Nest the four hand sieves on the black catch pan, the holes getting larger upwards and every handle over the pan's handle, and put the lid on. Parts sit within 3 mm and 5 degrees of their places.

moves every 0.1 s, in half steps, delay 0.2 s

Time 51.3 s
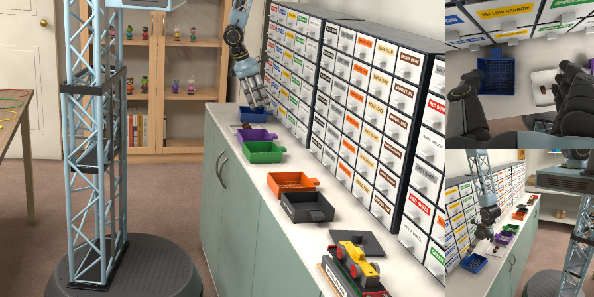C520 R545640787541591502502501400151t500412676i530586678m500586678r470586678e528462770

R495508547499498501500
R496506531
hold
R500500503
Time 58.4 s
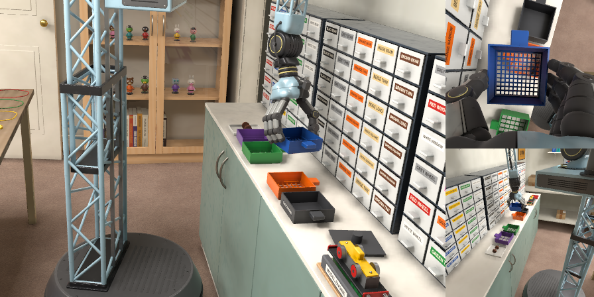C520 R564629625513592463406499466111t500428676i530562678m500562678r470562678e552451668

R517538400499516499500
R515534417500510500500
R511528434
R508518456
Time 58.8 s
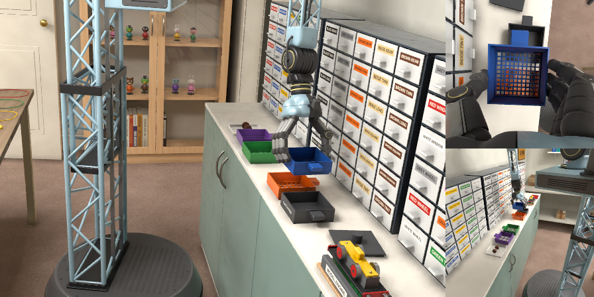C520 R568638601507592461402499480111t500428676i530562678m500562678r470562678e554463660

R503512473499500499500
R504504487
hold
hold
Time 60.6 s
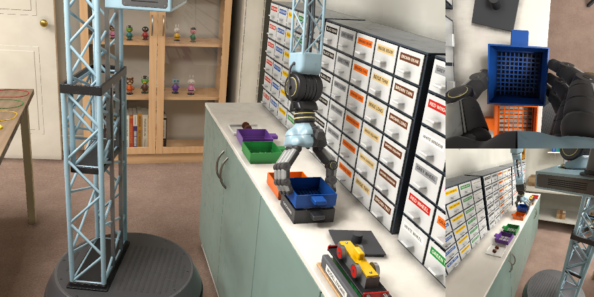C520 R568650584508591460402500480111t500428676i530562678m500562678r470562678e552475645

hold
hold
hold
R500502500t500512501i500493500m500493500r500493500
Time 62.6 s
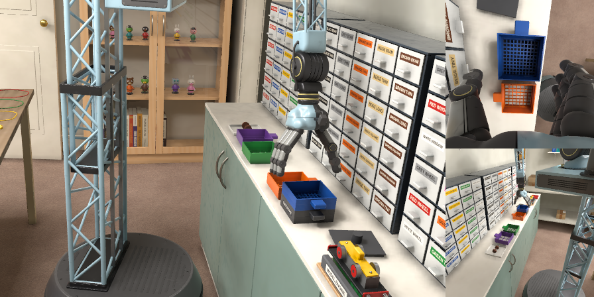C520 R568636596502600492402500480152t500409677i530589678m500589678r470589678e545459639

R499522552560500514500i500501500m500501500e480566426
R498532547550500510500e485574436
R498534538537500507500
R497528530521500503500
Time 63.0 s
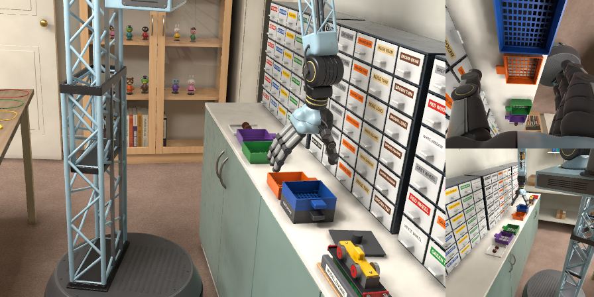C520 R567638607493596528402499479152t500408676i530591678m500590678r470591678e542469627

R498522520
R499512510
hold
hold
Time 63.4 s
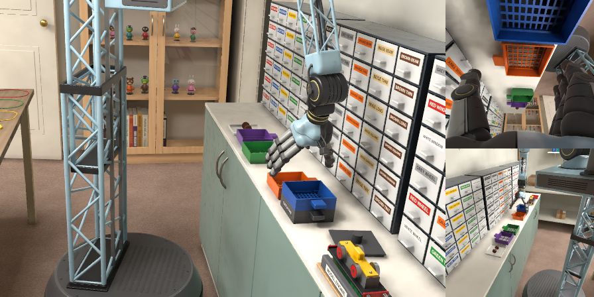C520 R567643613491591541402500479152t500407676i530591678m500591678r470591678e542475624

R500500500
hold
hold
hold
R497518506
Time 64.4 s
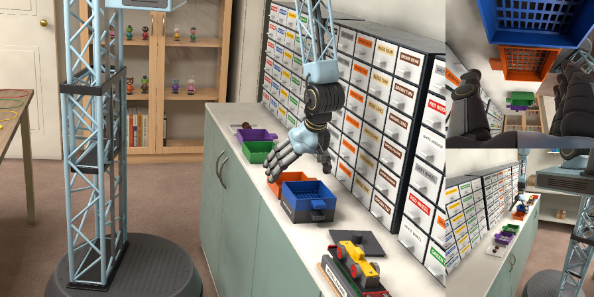C520 R566652615491591541402500479152t500407676i530591678m500591678r470591678e543484623

R500518503
hold
hold
hold
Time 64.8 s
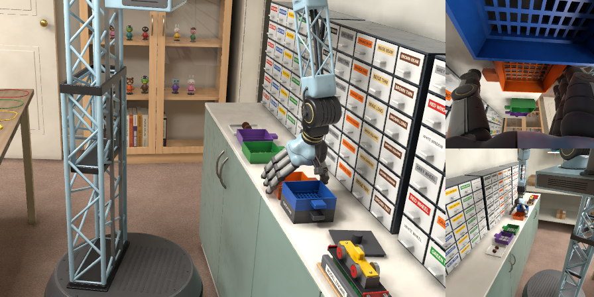C520 R566659617491591541402500479152t500407676i530591678m500591678r470591678e543488623

hold
Rt500504500i500496500m500496500r500496500
Rt500507500i500493500m500493500r500492500
Rt500510500i500491500m500491500r500490500
Rt500510500i500490500m500490500r500490500
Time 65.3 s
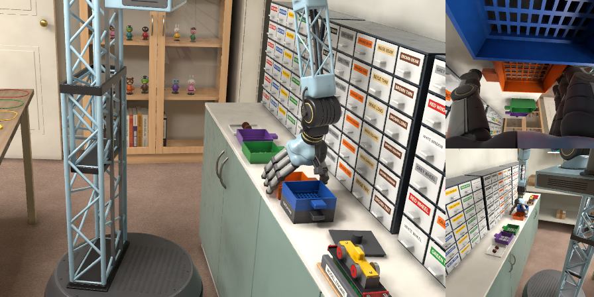C520 R566659617492591541402500480151t500411676i530586678m500586679r470586678e543488623

Rt500503501i500501500m500501500r500501500
Rt500506503i500500501m500500501r500499501
Rt500513505i500496502m500496502r500495502
Rt500514505i500492503m500493503r500492503
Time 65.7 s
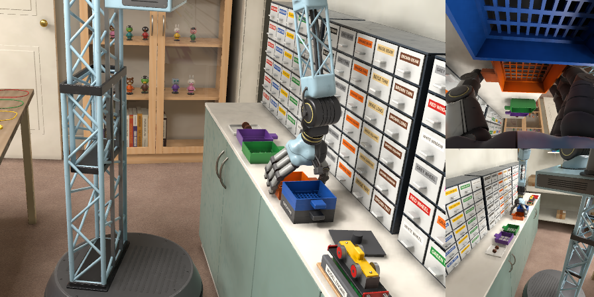C520 R566659617492591541402500480144t500416677i530583678m500583678r470583678e543488623

Rt500515503i500490502m500491502r500490502
hold
hold
R500484500i500493502r500492502
R500464500500502500500
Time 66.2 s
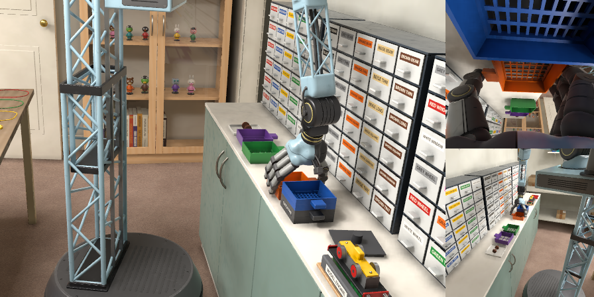C520 R566659617492591541402500480141t500416677i530581679m500581679r470581678e543488623

R500442500500510500500
R499428499501522501500
R497428495503540500500
R497436489503554500500
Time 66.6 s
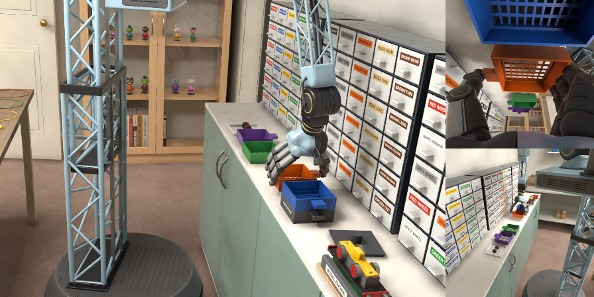C520 R566648617495591541401500487141t500417677i530582679m500581679r470581678e541477623

R494446476504562501500
R497454465506564500500
R499464453504564498500
R500472446504562498500
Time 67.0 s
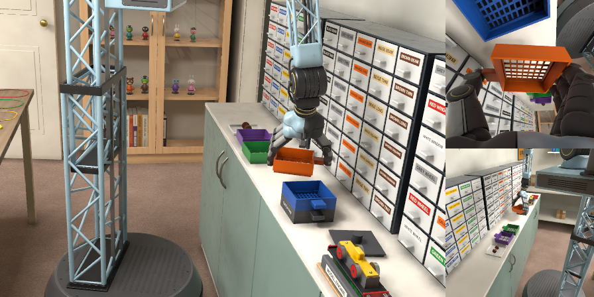C520 R566635611516590541407500536141t500417677i530582679m500581679r470581678e532464615

R498484442504562498500
R498492442503562497500
R498498442501562496500
R498500442501562496500
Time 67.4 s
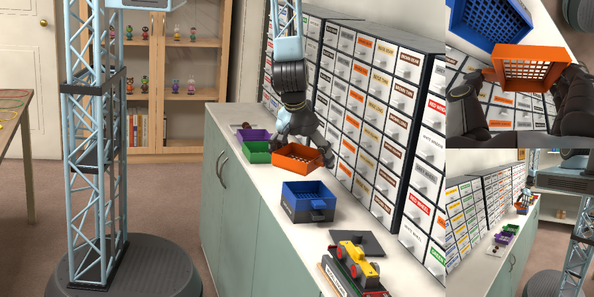C520 R567632600531589533429499570141t500417677i530582679m500581679r470581678e521460605

R498504445503560497500
R500506449503556497500
R502508450500542497500e445514456
R502508450499526499500
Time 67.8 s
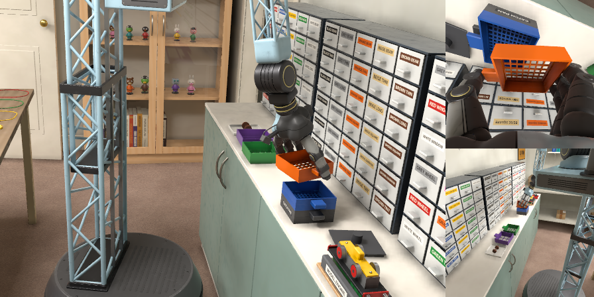C520 R567633588545588517466499594141t500417677i530582679m500581679r470581678e509460595

R502506459
R503502473
R502500486499500499500
hold
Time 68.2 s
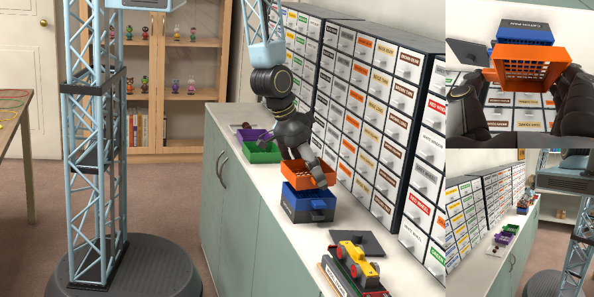C520 R568634579547588512477499597141t500417677i530582679m500581679r470581678e505463591

hold
hold
hold
hold
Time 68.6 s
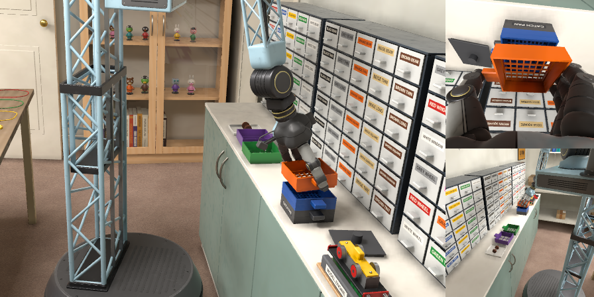C520 R568634578547587511477500597141t500417677i530582679m500581679r470581678e504463591

hold
R510512501500502503500
R520524502500504506500
R519528503
R510524501499502504500
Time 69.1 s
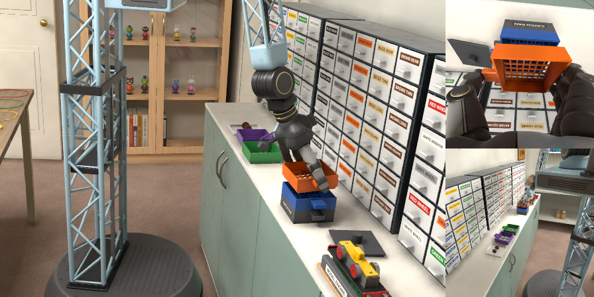C520 R571637579545589511479499598141t500417677i530582679m500581679r470581678e507465592

R501518499
R501514499
R500514500t500513503i500491502r500490502
R500514500
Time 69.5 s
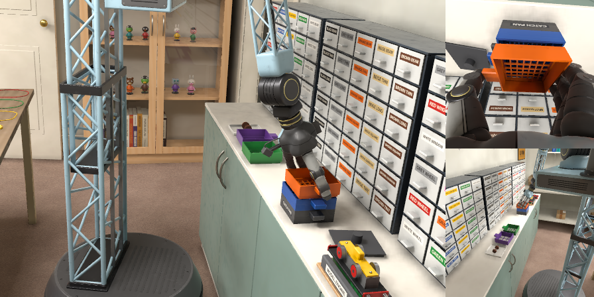C520 R571641578544589510480499598141t500417677i530582679m500582679r470582678e510469593

hold
R500512500
hold
hold
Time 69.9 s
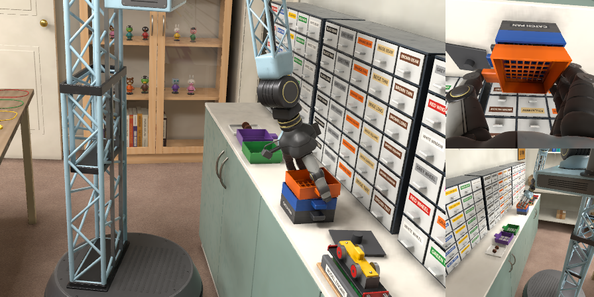C520 R571641579544589510480499598141t500417677i530581678m500581679r470581678e509470592

R500498500
R500486500
R501474501
R500464500499498501500
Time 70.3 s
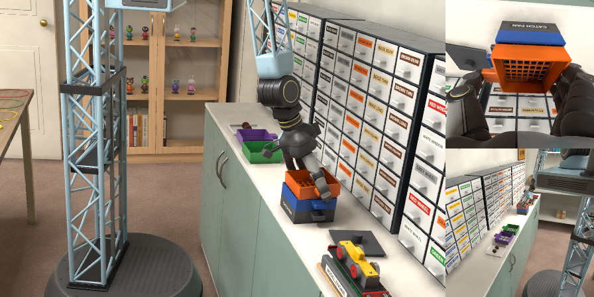C520 R571641578544589510480499598142t500416677i530581678m500581679r470581678e510469593

R500470503
R502480504
R499492501501500501500
hold
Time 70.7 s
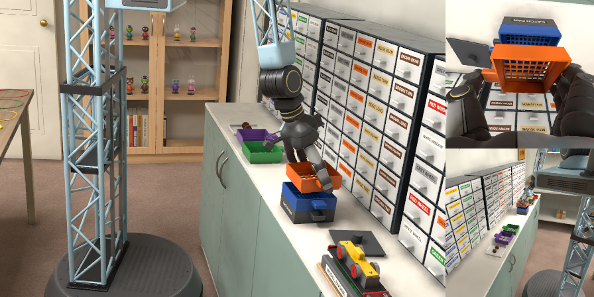C520 R571635579543590510479499598142t500416677i530581678m500581679r470581678e510463595

hold
Rt500514503i500493502m500494501
hold
hold
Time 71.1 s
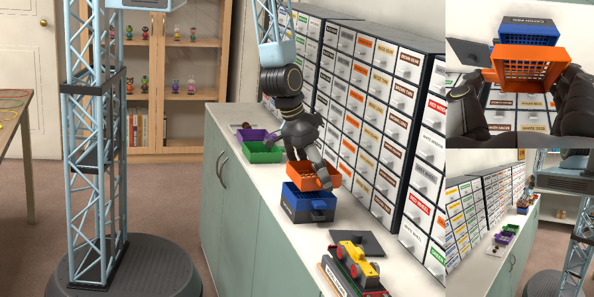C520 R571634579543590511479499598141t500416676i530581678m500581678r470581678e511463595

hold
R500514500
R500528497500498500500
R500530497
R501522499
R500516500
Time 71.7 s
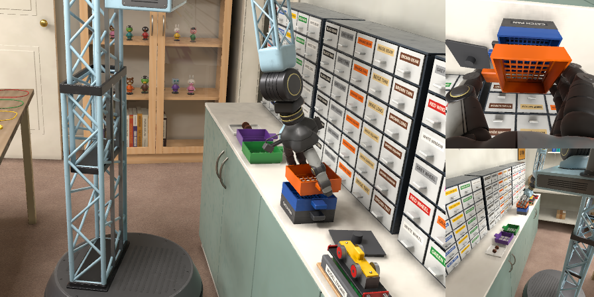C520 R571639578543590511478498598141t500416676i530581678m500581678r470581678e512467594

R499516501
R499518501
R497520500
hold
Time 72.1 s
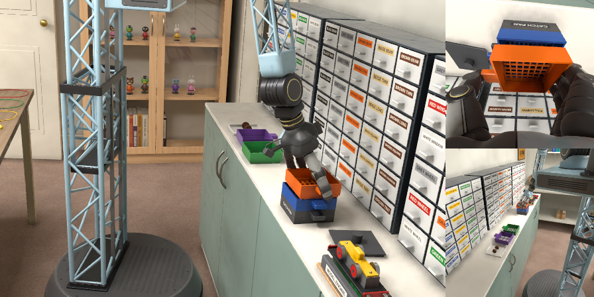C520 R571641578543590511478499598142t500416676i530581678m500581678r470581678e512469594

R500516500
Rt500515504m500493502r500492502
hold
R500510500
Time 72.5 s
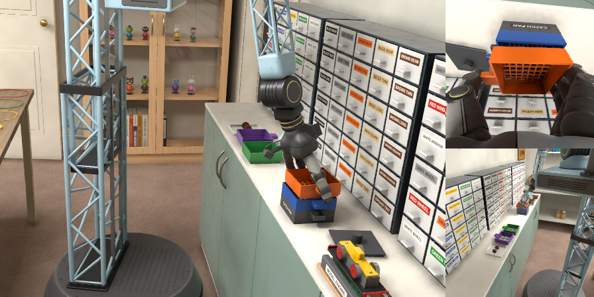C520 R571642578543590511478498598142t500416676i530582678m500581678r470581678e512470594

R500500500
R500488500
R500476500
R499466501503502500500
R496472502
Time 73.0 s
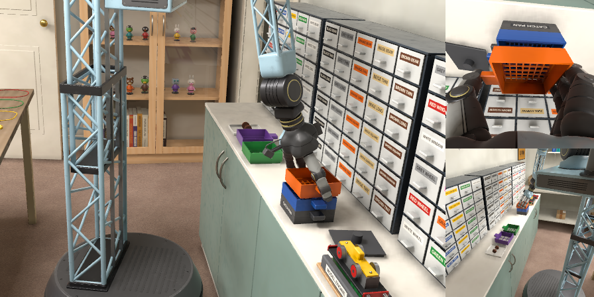C520 R571638578543590511478498598142t500416676i530582678m500581678r470581678e512467594

R496482502503502500500
hold
hold
hold
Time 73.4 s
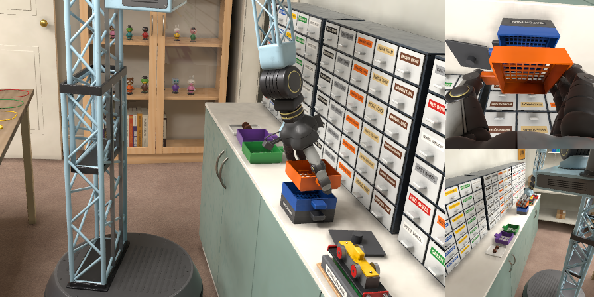C520 R570635579543590512479497598142t500416676i530582678m500581678r470581678e511464595

hold
hold
R500498500
hold
hold
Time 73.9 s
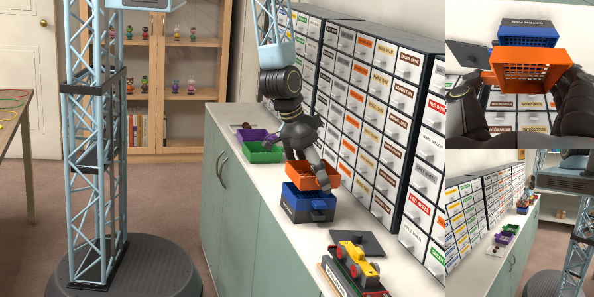C520 R571635579543590512479497598142t500416676i530582678m500581678r470581678e512464596

hold
R500514500
R500528500499500501500
R500528500
R501518499
R497514500
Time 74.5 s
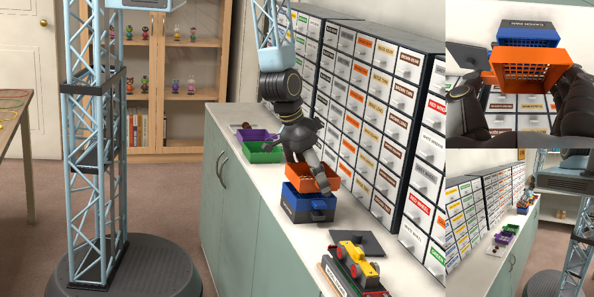C520 R570639579542590512479497598142t500416676i530582678m500581678r470581678e512467595

R499514501
R500514500
R500512500
R500510500
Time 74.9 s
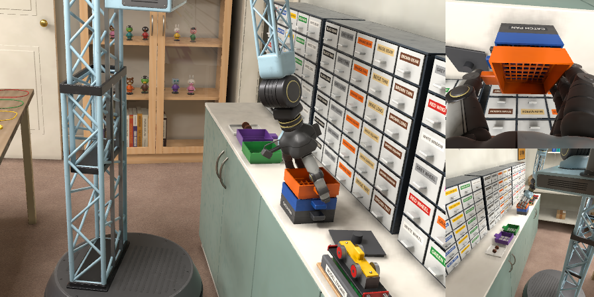C520 R571642579542590512479497598142t500416676i530581678m500581678r470581678e512470594

hold
hold
R500496500
R500482500
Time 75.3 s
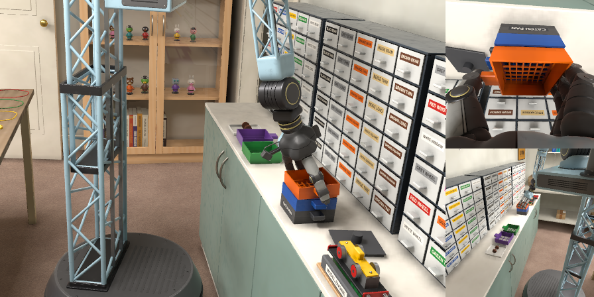C520 R570643578543590512479497598142t500416676i530581678m500581678r470581678e512471593

R501470499500498503500
R500464500
R503472503503498503500
R501482499
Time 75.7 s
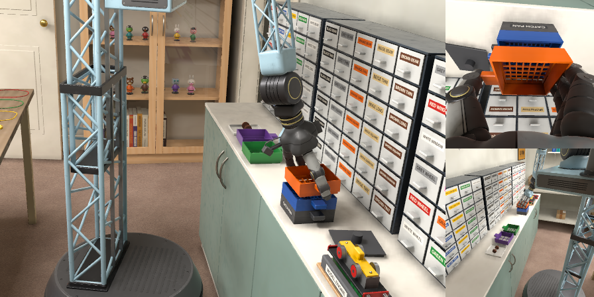C520 R571637579541590512478497598142t500416676i530581678m500581678r470581678e513466596

hold
hold
hold
hold
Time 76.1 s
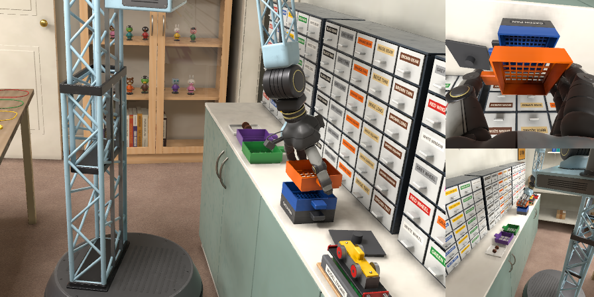C520 R571636578541590513478495597142t500416676i530581678m500581678r470581678e515464598

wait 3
R496512502497500503500
R493522502495502506500
R495524503495502506500
R499518501
R500516500499502501500
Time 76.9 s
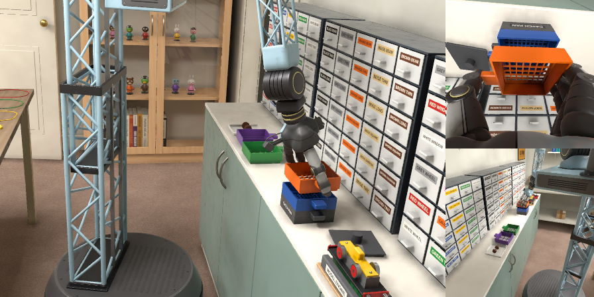C520 R570639579538592511479497598142t500416676i530581678m500581678r470581678e516466599

R500514500
R500512500
R500512500
hold
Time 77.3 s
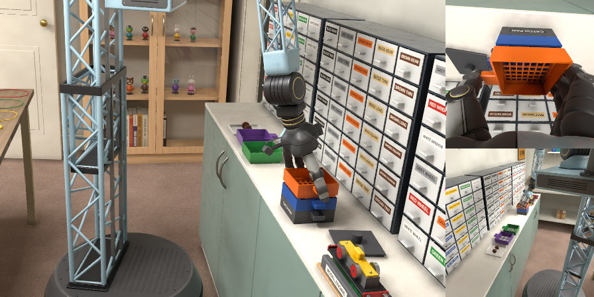C520 R570642579537592510480498598142t500416676i530581678m500581678r470581678e517469598

hold
hold
hold
R500500500t500507502i500496501m500496501r500496501
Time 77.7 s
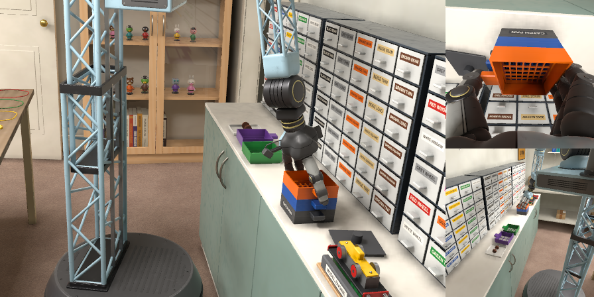C520 R570644578537592510480498598142t500416676i530581678m500581678r470581678e517470598

R500502500t500499500i500500501m500500501r500500501
Ri500501500m500501500r500501500
hold
Rt500500501i500500501m500501500r500501500
Rt500499500i500501500
Rt500497501i500503501m500505500r500505500
R501496501t500494500i500506500m500506500r500505500
R501478501t500494500i500506500m500506500r500505500
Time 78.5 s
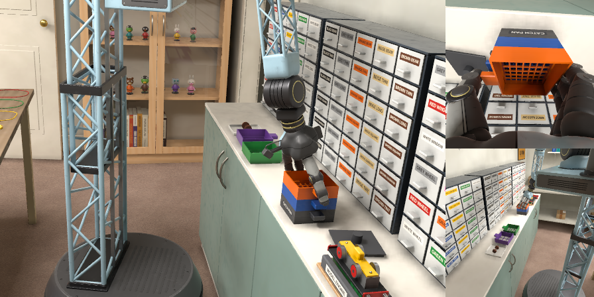C520 R570644579537592510480498598149t500412676i530586678m500585678r470585678e517470598

R500458506500498500500t500497500i500503500
R493446532500496500500
R486448563500488500500t500501500i500499500
R481462590500470500500
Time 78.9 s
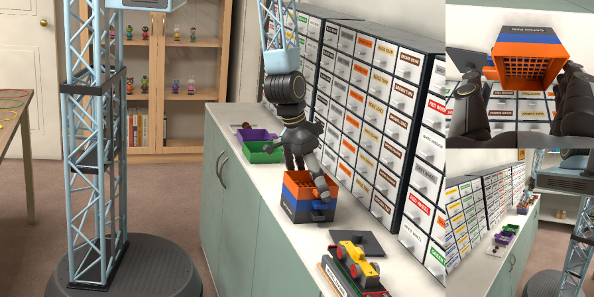C520 R569636581537592510479498598152t500406676i530592678m500591678r470590678e516462599

R479480607500452500500
R478496617500444500500
R478502620501442501500
R478504620503440500500
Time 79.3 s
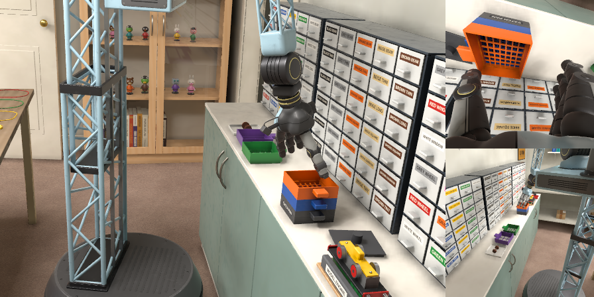C520 R566631599534592518455499590152t500407676i530591678m500591678r470590678e515455602

R479506619503440500500
R478508620501440501500
R479508619500442500500
R479508619500442500500
